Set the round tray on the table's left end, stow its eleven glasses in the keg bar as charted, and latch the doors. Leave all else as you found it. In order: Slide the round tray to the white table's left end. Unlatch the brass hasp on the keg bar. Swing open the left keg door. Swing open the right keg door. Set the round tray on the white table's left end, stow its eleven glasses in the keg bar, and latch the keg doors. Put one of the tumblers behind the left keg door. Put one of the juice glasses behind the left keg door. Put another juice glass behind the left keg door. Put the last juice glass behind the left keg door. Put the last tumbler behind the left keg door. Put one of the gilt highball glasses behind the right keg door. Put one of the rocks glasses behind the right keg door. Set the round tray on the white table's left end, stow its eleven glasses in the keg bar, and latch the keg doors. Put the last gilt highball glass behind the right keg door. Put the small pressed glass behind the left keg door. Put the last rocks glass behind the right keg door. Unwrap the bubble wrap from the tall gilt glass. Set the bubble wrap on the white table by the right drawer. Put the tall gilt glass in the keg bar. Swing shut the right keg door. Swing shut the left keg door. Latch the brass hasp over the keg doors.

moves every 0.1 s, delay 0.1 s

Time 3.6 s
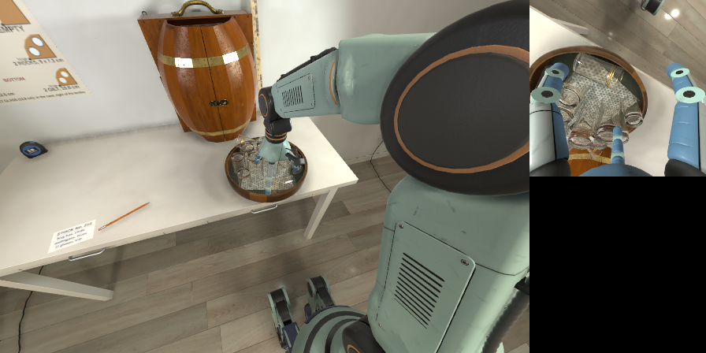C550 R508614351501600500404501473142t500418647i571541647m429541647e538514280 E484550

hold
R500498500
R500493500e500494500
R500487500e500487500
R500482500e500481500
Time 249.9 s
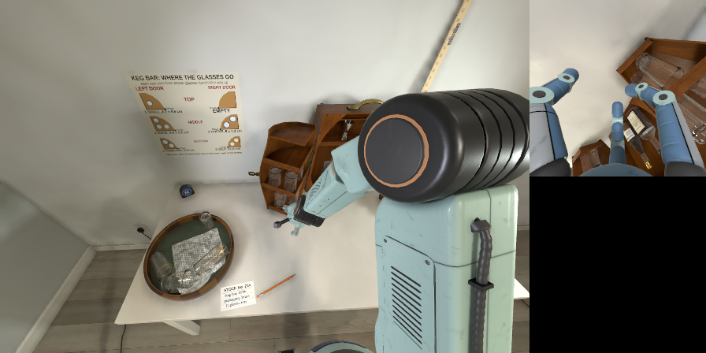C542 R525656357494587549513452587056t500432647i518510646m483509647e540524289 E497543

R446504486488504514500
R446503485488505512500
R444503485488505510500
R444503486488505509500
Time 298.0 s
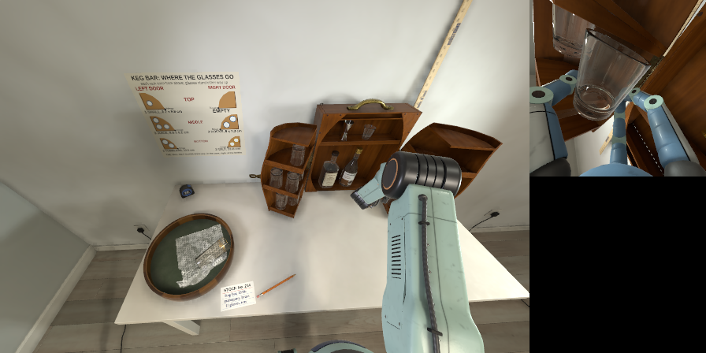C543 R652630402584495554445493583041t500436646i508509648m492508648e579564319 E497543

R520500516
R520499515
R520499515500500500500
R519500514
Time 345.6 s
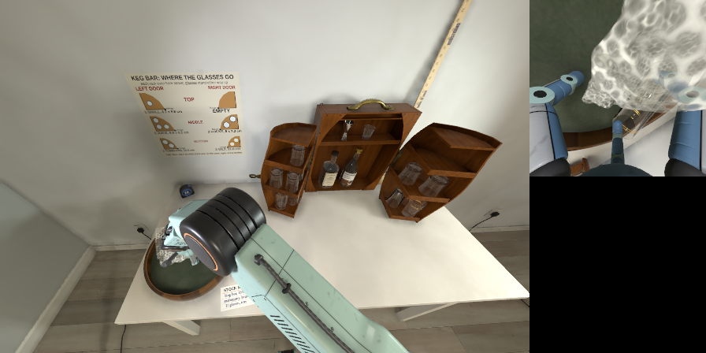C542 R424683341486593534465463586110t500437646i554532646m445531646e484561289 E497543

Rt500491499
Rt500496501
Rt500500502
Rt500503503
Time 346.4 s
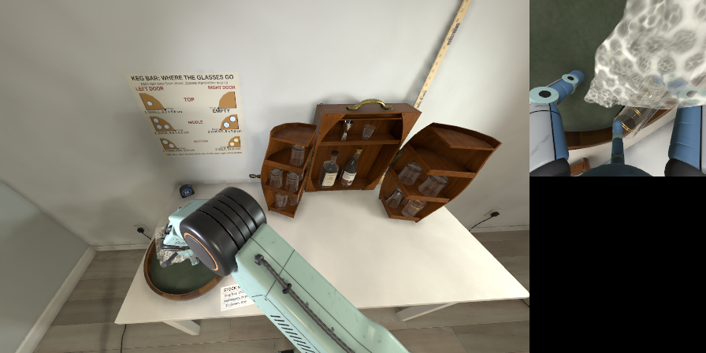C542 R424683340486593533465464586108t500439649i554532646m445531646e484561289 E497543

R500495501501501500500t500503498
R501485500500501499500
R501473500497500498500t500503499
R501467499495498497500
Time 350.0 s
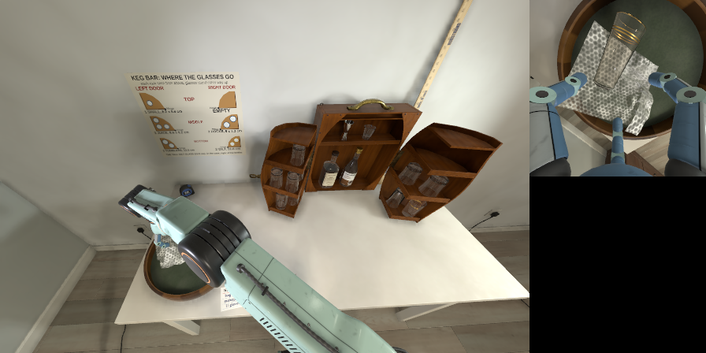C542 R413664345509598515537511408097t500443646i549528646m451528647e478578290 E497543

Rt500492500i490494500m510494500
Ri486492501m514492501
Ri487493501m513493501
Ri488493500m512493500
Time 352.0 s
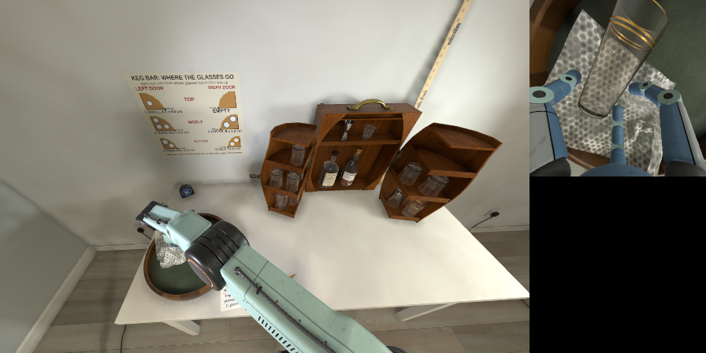C543 R416684347511598517541511410062t500435646i523513646m477513647e476591292 E497543

hold
hold
R501503499
R501504499
R500503499
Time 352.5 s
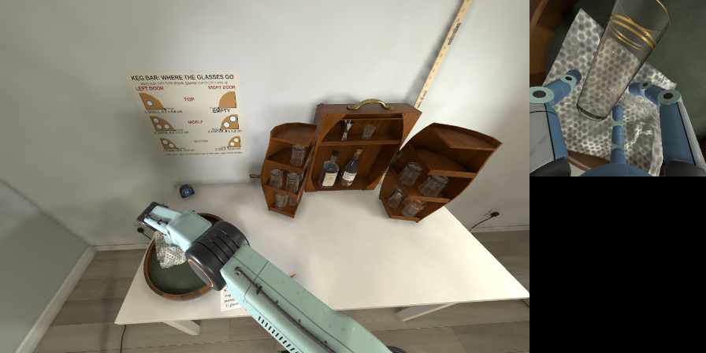C542 R416685347511598517541511410062t500435646i523513646m477513647e476591292 E497543

hold
hold
hold
Rt500504500i497498500m503498500
Rt500522500i492495500m508495500
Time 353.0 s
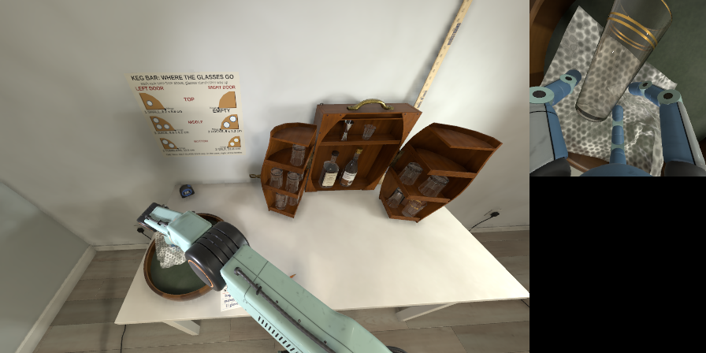C542 R416685347511598517541511410061t500436646i523513646m478513646e476591292 E497543

hold
Rt500517500m505497500
Rt500521498i493495499m507494499
Rt500526496i490491497m510491496
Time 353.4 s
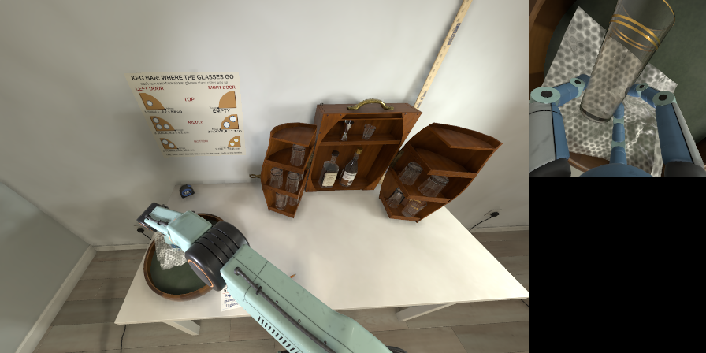C542 R416685347511598517541511410047t500450647i518513648m482513648e476591292 E497543

Ri490489496m511487495
Rt500522496i490486495m510485494
hold
Ri491486495
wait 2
R501496500
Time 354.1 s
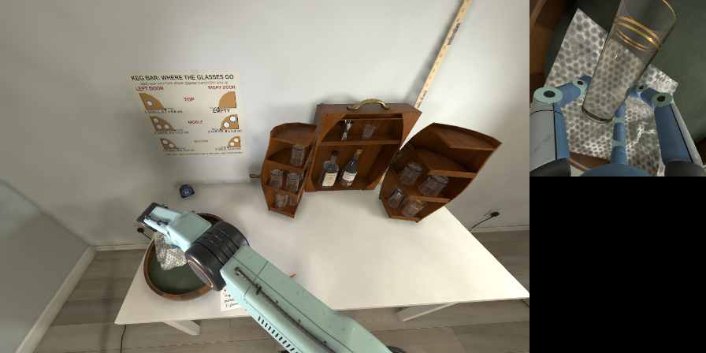C542 R416685347511598517541511410046t500452647i518514649m482514649e476591292 E497543

R501491500
R500487500
R500487500
R500487500
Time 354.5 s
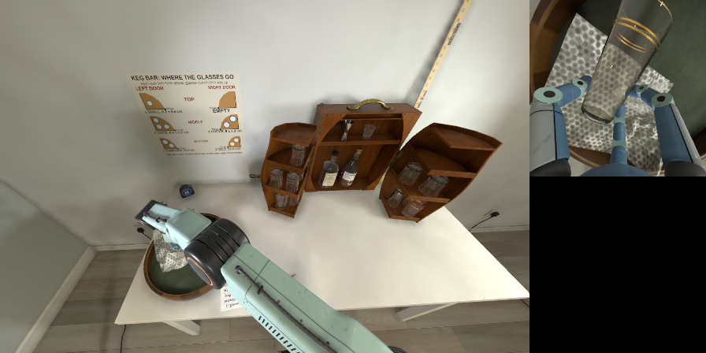C543 R416680347511598517541511410045t500452647i518514649m483514649e477587292 E497543

R500487500
R500492500
R500497500
hold
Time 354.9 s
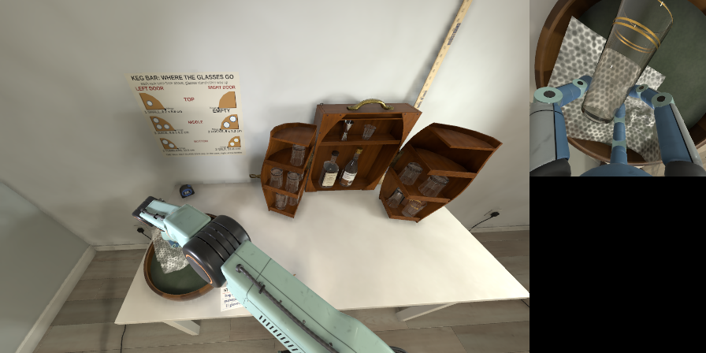C543 R416677347511598517541511410045t500452647i518514649m483514649e477585292 E497543

hold
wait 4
R500493499
R501486498
R501483497
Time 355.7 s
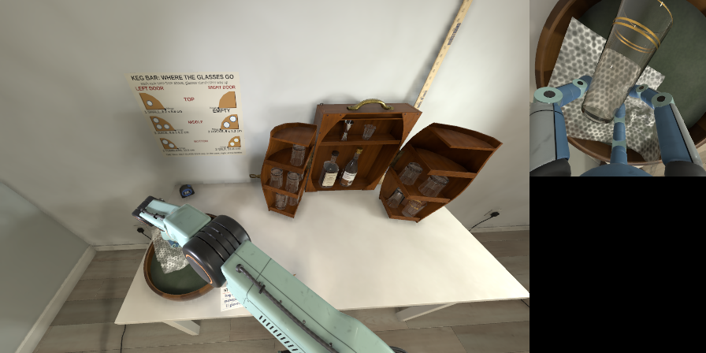C543 R416675347511598517541511410045t500452647i518514649m483514649e477582291 E497543

R502484497
R501484497
R501484497
R501484498
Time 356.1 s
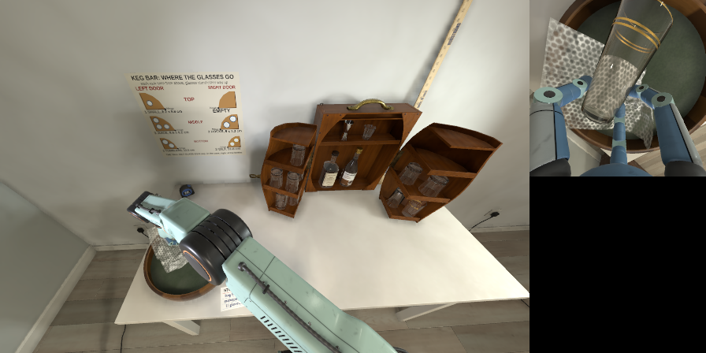C543 R416668346510598517541511410045t500452647i518514649m483514649e478576290 E497543

R502485498
R501490499
hold
R500500500
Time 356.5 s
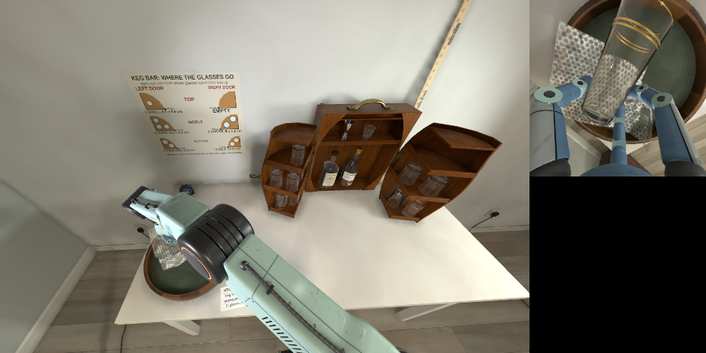C542 R417663345510598517541511410045t500452647i518514649m483514649e479573290 E497543

hold
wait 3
R500496499501504507500
R500492499501508513500
R501488498501510516500
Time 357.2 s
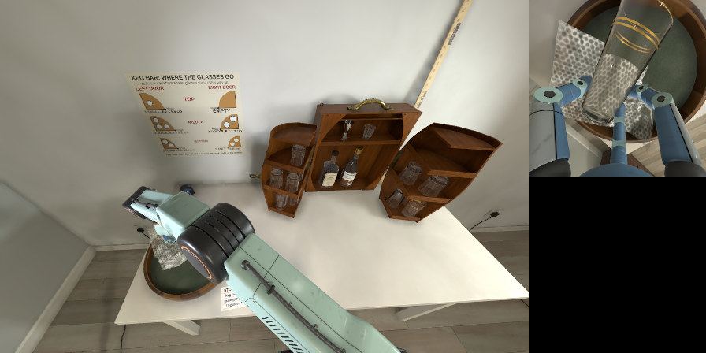C543 R417662345504598517537514408045t500452647i518514649m483514649e483566290 E497543

R502488497501510516500
R502488496501510516500
R503488495501511517500
R504489495502511517500
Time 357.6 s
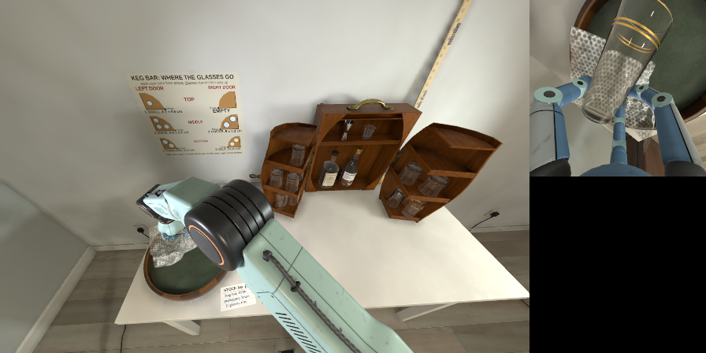C543 R417658343483597520518522404045t500452647i518514649m483514649e490552288 E497543

R504489495502510516500
R503489496501510516500
R504489496501510516500
R504490496502509516500
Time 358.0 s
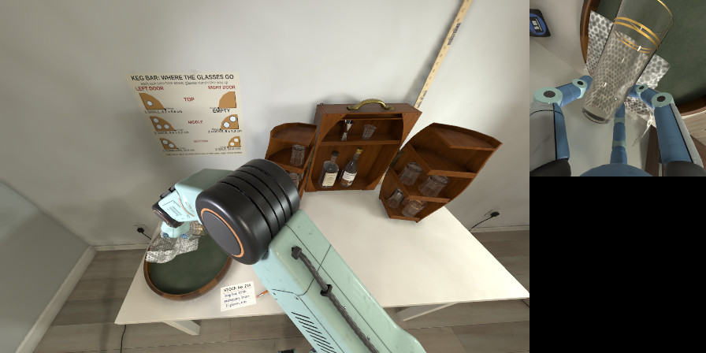C542 R418653342463589526496527404045t500452647i518514649m483514649e497542286 E497543

R503490496502509516500
R503490495502509516500
R504490495502509515500
R505489495502509515500
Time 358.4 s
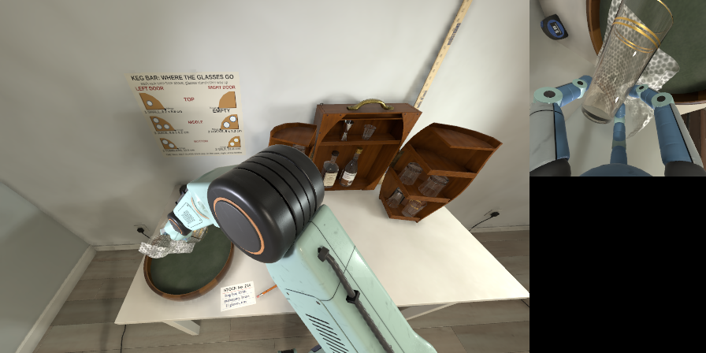C543 R419648340447578535477526406045t500452647i518514649m483514649e502537284 E497543

R505489495502509516500
R504490495502508516500
R504490495502508516500
R505489495502508516500
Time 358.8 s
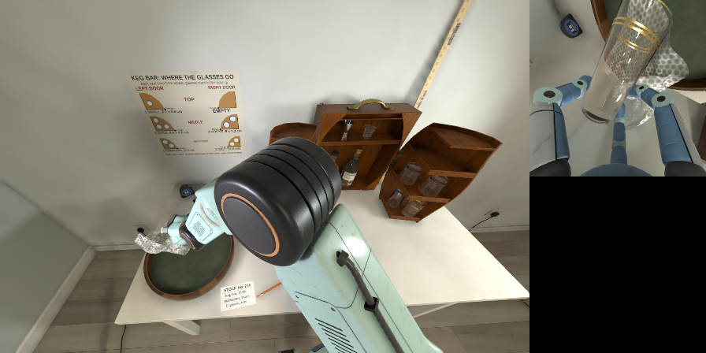C543 R420643338436562544459521411045t500452647i518514649m483514649e504534282 E497543

R505489495502508516500
R505489495502509517500
R505489495502508517500
R506489495502508516500
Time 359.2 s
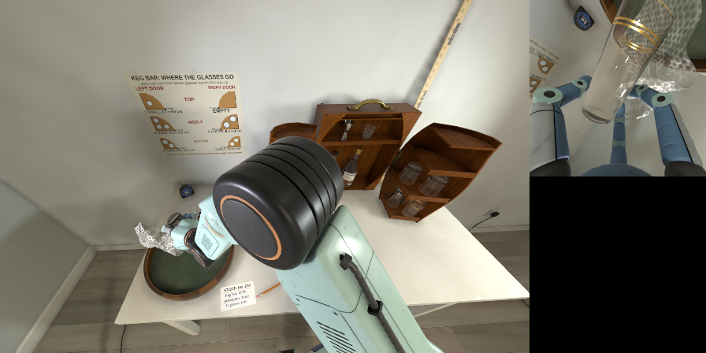C543 R422638336429544555444511418045t500452647i518514649m483514649e503534281 E497543

R507489495503508516500
R508488494503507516500
R508488495503506515500
R505492497502504510500
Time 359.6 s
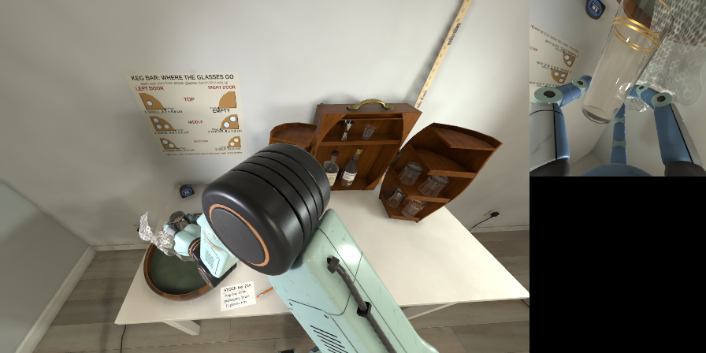C543 R426632334427524564434499425045t500452647i518514649m483514649e500536281 E497543

hold
hold
hold
hold
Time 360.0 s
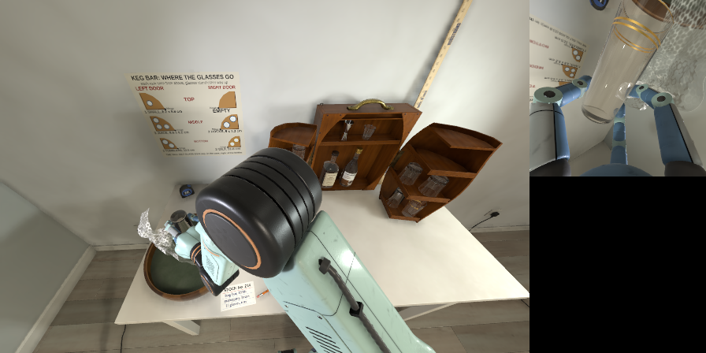C543 R426631333427519566433496426045t500452647i518514649m483514649e499537281 E497543

hold
hold
hold
hold
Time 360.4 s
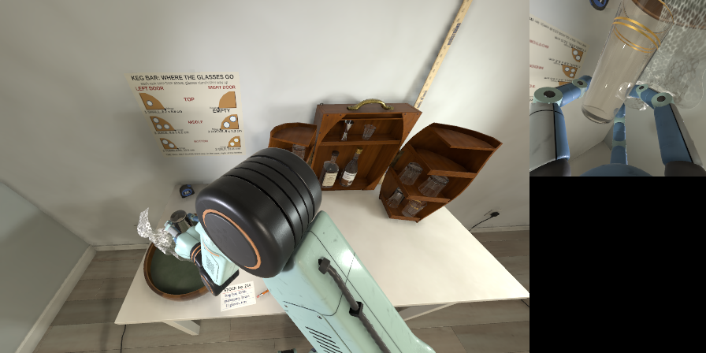C543 R426631333427519566433496426045t500452647i518514649m483514649e499537281 E497543

hold
hold
hold
hold
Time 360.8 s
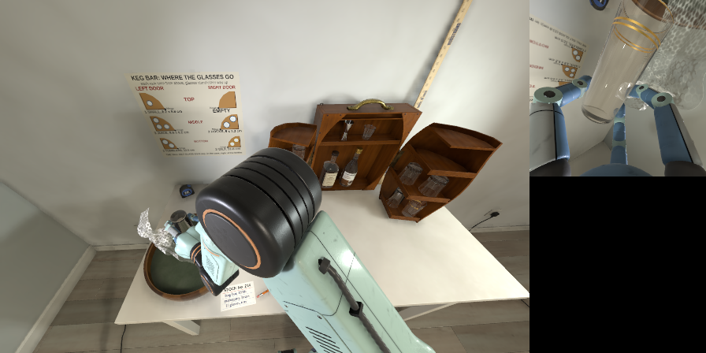C543 R426631333427519566433496426045t500452647i518514649m483514649e499537281 E497543

hold
hold
hold
R497501499499496492500
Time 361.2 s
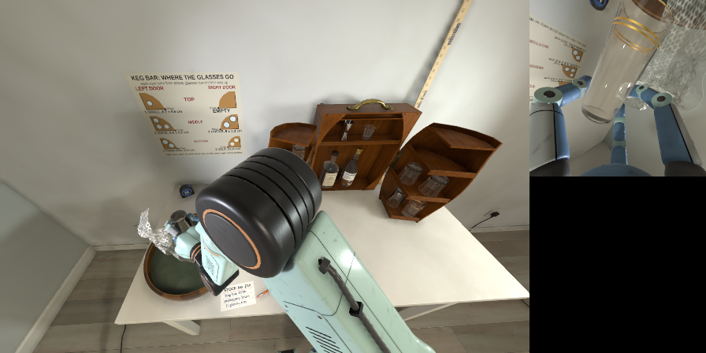C543 R426631333427519566433496426045t500452647i518514649m483514649e499537281 E497543

R495503499498492484500
R495503498497491482500
R496502498497491481500
R497502497498490481500
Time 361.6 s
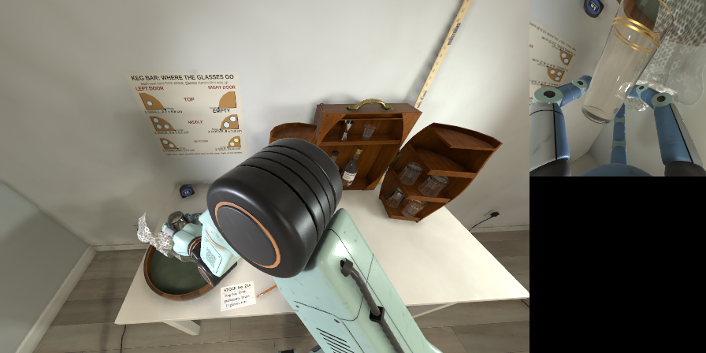C543 R424633332427537557441507419045t500452647i518514649m483514649e505531278 E497543

R498502497498489481500
R499502497498489481500
R499501497498490481500
R498501497498490481500
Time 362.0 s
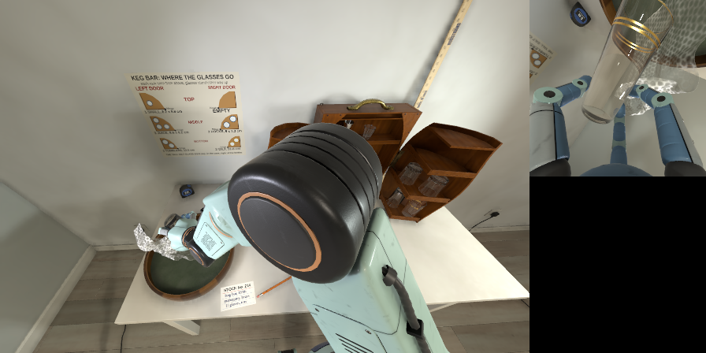C543 R424634331432559545458519411045t500452647i518514649m483514649e510527276 E497543

R497501497498489481500
R498502497498489481500
R499502496498489481500
R500501496498489481500
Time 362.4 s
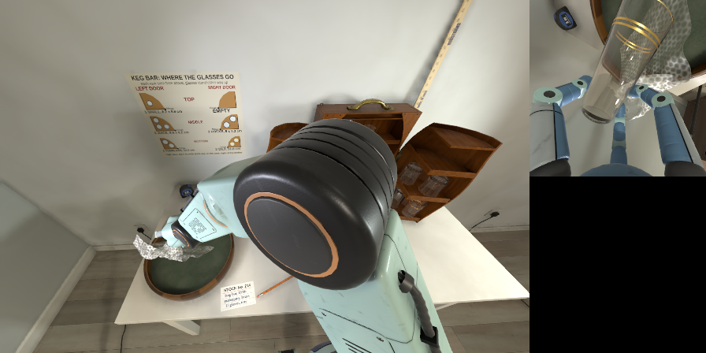C543 R423636329446577533480526406045t500452647i518514649m483514649e509527275 E497543

R500500497498489481500
R500500497499489480500
R499501496499489480500
R499502496499489480500
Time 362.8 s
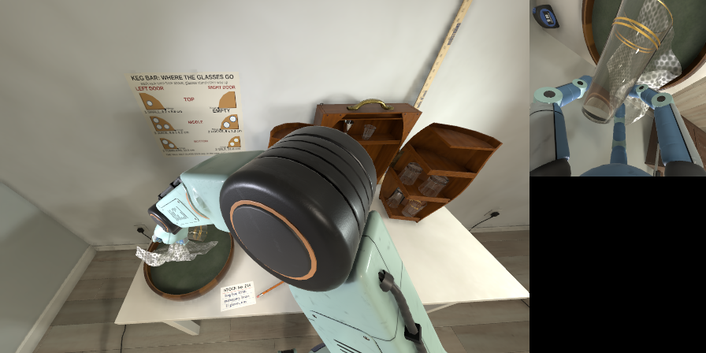C543 R424636328466591524503526404045t500452647i518514649m483514649e505530276 E497543

R500501496499488480500
R500501495499488480500
R501501495499488479500
R501500495499489479500
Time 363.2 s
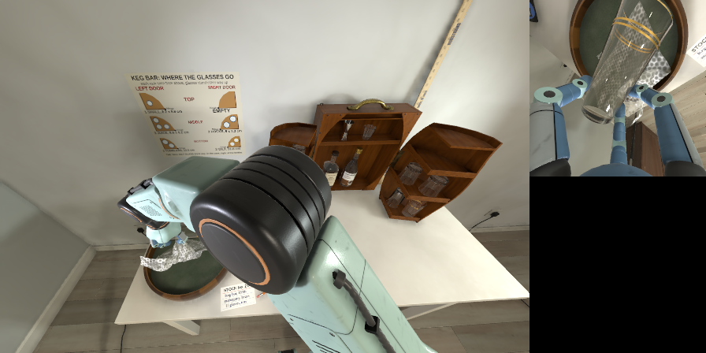C543 R424637326491598518527520406045t500452647i518514649m483514649e496537277 E497543

R501499495498490481500
R501499496499494488500
hold
hold
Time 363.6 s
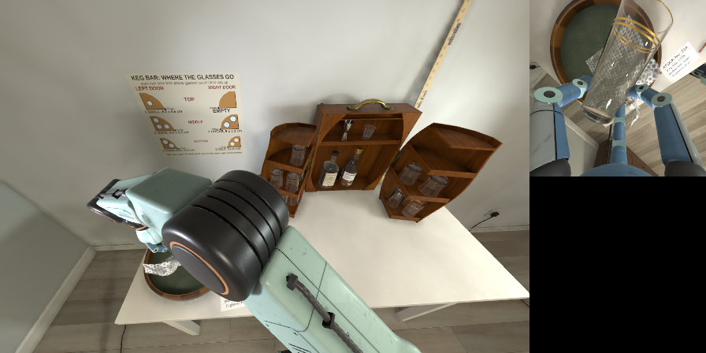C543 R426637324511598517542511410045t500452647i518514649m483514649e490543277 E497543

hold
hold
hold
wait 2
R497512506501500498500
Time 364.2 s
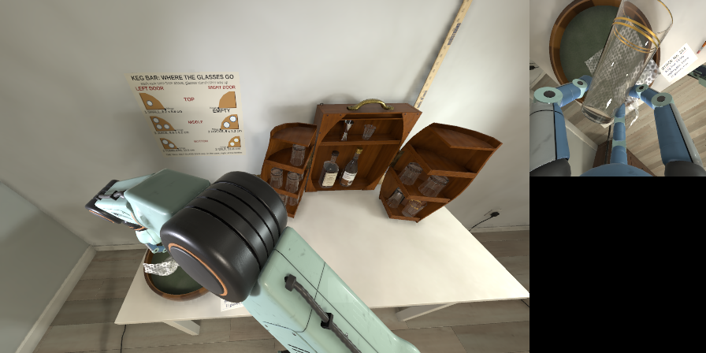C543 R425637324511598517541511410045t500452647i518514649m483514649e490543277 E497543

R494523511502500497500
R492529513502500497500
R493528513502500497500
R494528513502500497500
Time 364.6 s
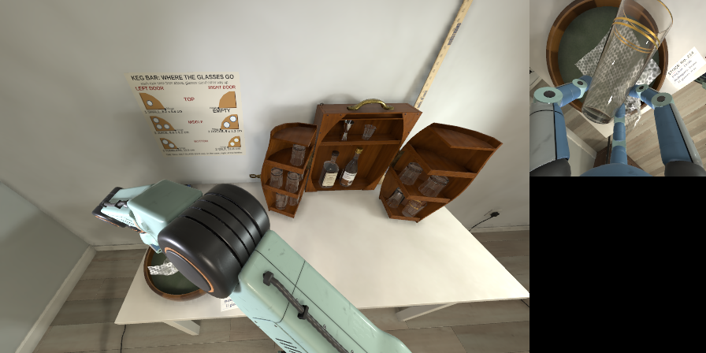C543 R423648329515597519542511410045t500452647i518514649m483514649e484553280 E497543

R494528513502500497500
R493527512502500497500
R493527512502500497500
R495525511502500497500
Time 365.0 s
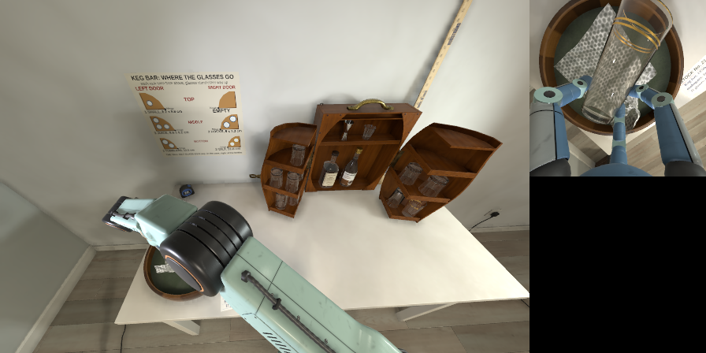C543 R420660335520596521542511410045t500452647i518514649m483514649e478566284 E497543

R496525511
R496522510
R497521509
R497521508
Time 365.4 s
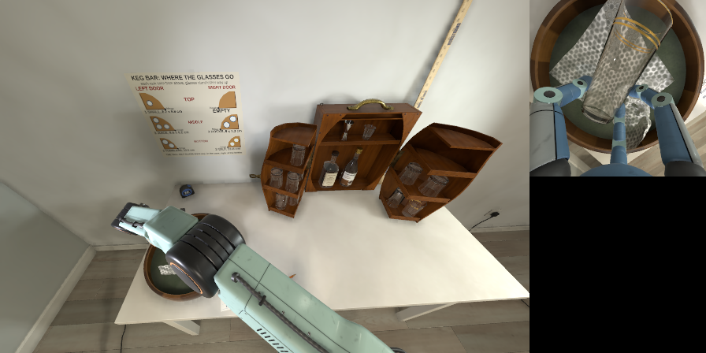C543 R418670339522595522542511410045t500452647i518514649m483514649e475578286 E497543

R497521508
R497520508
R498518507
R499515505
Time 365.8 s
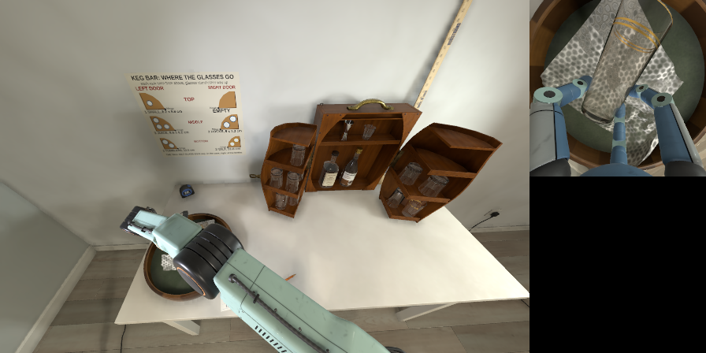C543 R417679343522595522542511410045t500452647i518514649m483514649e474588288 E497543

R499513504
R499511503
R500509502
R500505501
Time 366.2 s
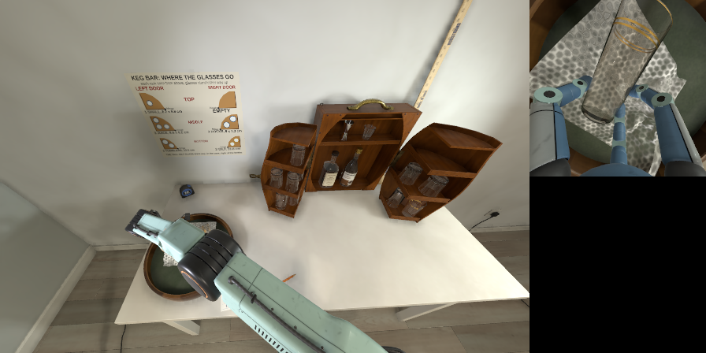C543 R417684344521595522542511410045t500452647i518514649m483514649e473594288 E497543

hold
hold
hold
Rt500507499i500497499m500497499
Rt500478498i509505500m491505500
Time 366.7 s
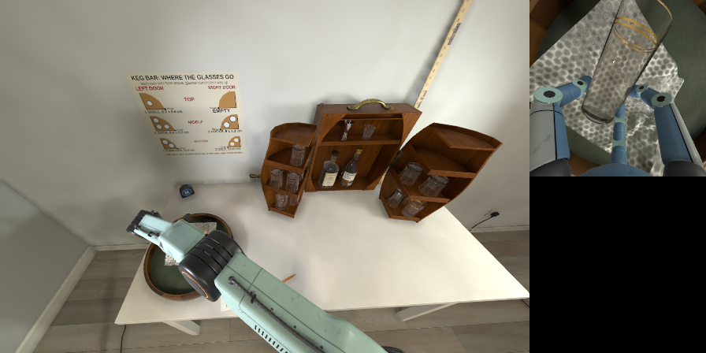C543 R417684344521595522542511410046t500452647i518515649m483514649e473594288 E497543

Rt500475497i508504499m492504499
Rt500475496i509505499m491505499
Rt500495499i507502499m493503499
Rt500507502i504500499m495500500
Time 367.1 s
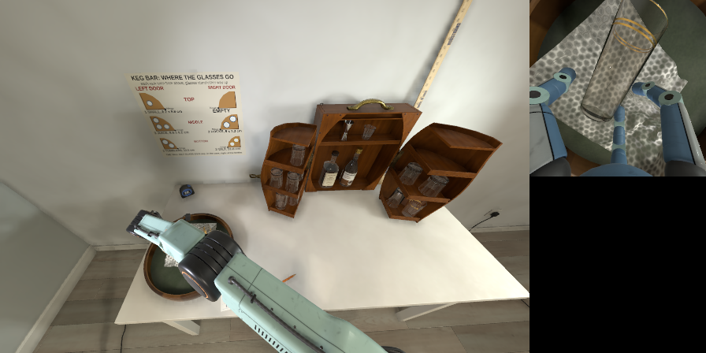C543 R417684344521595522542511410076t500426644i527519648m474518647e473594288 E497543

Rt500511503i502498499m497499500
hold
Rt500504500m499499499
hold
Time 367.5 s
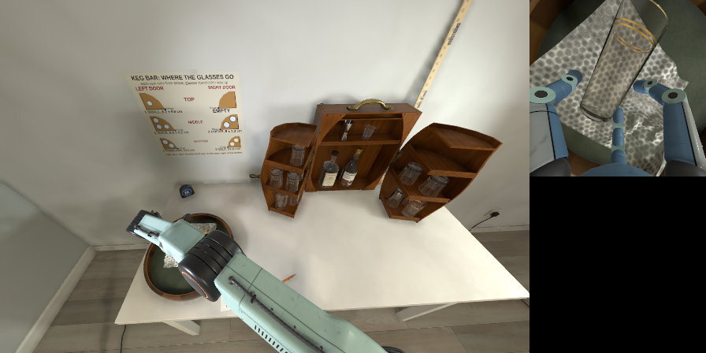C542 R417684344521595522542511410070t500437647i529517647m471517647e473594288 E497543

hold
hold
R500488500t500508500i501500499m499501500
R501476500499499500500t500517500
